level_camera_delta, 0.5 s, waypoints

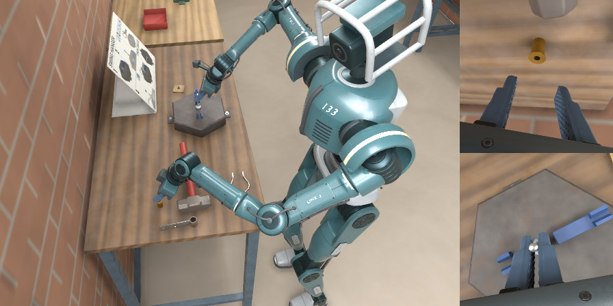R -133 1028 1223, -53 85 6, 11 0 99, 7. L -237 1051 760, -53 84 11, -22 -1 -98, 44. Base. Camera 1138, 0 75 67, 100 0 0

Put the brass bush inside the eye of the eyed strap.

R499505500500500500493 L500500500
